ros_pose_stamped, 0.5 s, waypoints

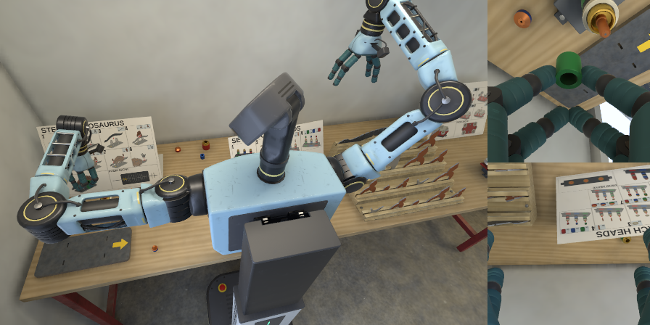R 328 -341 532, 0 0 -100, 0 100 0, 112, tips 19 -66 131, 19 66 131, -19 66 131, -19 -66 131. L 318 566 200, -22 20 -95, -66 -75 -1, 15, tips 19 15 131, 19 -16 131, -19 -6 128, -19 6 128. Base. Camera -317 171 922, 65 -18 -74, -21 -98 5
right_pose: {position: {x: 0.3278, y: -0.3409, z: 0.5322}, orientation: {x: 0.000, y: -1.000, z: 0.000, w: 0.001}}
right_gripper: {position: 0.1117}
right_thumb: {thumb_x: 0.0186, thumb_y: -0.0658, thumb_z: 0.1312}
right_index: {index_x: 0.0186, index_y: 0.0657, index_z: 0.1312}
right_middle: {middle_x: -0.0186, middle_y: 0.0657, middle_z: 0.1312}
right_ring: {ring_x: -0.0186, ring_y: -0.0657, ring_z: 0.1312}
left_pose: {position: {x: 0.3181, y: 0.5658, z: 0.2003}, orientation: {x: -0.926, y: 0.347, z: 0.140, w: 0.057}}
left_gripper: {position: 0.0150}
left_thumb: {thumb_x: 0.0186, thumb_y: 0.0154, thumb_z: 0.1308}
left_index: {index_x: 0.0186, index_y: -0.0158, index_z: 0.1307}
left_middle: {middle_x: -0.0186, middle_y: -0.0062, middle_z: 0.1278}
left_ring: {ring_x: -0.0186, ring_y: 0.0063, ring_z: 0.1279}
base: {forward: 0.0000, left: 0.0000, turn_left: 0.000}

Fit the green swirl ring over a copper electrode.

right_pose: {position: {x: 0.3280, y: -0.3404, z: 0.5323}, orientation: {x: 0.000, y: -1.000, z: -0.001, w: 0.001}}
left_pose: {position: {x: 0.3124, y: 0.5389, z: 0.1790}, orientation: {x: -0.786, y: 0.600, z: 0.117, w: 0.093}}
left_gripper: {position: 0.0004}
left_thumb: {thumb_x: 0.0186, thumb_y: 0.0062, thumb_z: 0.1277}
left_index: {index_x: 0.0186, index_y: -0.0023, index_z: 0.1256}
left_middle: {middle_x: -0.0186, middle_y: -0.0014, middle_z: 0.1258}
left_ring: {ring_x: -0.0186, ring_y: 0.0015, ring_z: 0.1259}
base: {forward: -0.0001, left: -0.0001, turn_left: 0.000}
